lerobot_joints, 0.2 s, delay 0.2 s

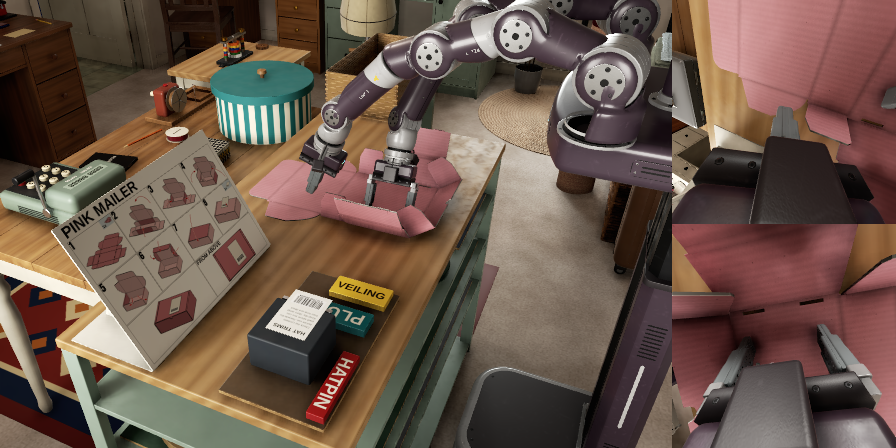R joints -21 79 16 62 62 27 -127, 477 68 880, -1 43 -90, 100 3 0, 90. L joints -6 72 28 36 0 24 -82, 651 126 942, 35 -4 -94, -94 -4 -34, 0. Torso joints 911. Base. Camera 57 1255 1689, 35 -75 -56, -91 -42 0
{"right_j1.pos": -21.1, "right_j2.pos": 78.7, "right_j3.pos": 15.9, "right_j4.pos": 62.5, "right_j5.pos": 61.8, "right_j6.pos": 27.3, "right_j7.pos": -127.4, "right_grip.pos": 96, "left_j1.pos": -6.0, "left_j2.pos": 72.1, "left_j3.pos": 27.9, "left_j4.pos": 35.7, "left_j5.pos": -0.1, "left_j6.pos": 23.9, "left_j7.pos": -82.2, "left_grip.pos": 0, "t1.pos": 910.6, "forward.pos": 0.0, "left.pos": 0.0, "turn_left.pos": 0.0}

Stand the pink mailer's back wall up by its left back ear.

{"right_j1.pos": -21.4, "right_j2.pos": 79.7, "right_j3.pos": 16.3, "right_j4.pos": 61.4, "right_j5.pos": 62.9, "right_j6.pos": 26.8, "right_j7.pos": -128.4, "right_grip.pos": 96, "left_j1.pos": -6.1, "left_j2.pos": 80.1, "left_j3.pos": 25.8, "left_j4.pos": 31.9, "left_j5.pos": -0.2, "left_j6.pos": 21.8, "left_j7.pos": -82.1, "left_grip.pos": 0, "t1.pos": 910.1, "forward.pos": -0.1, "left.pos": 0.0, "turn_left.pos": 0.0}
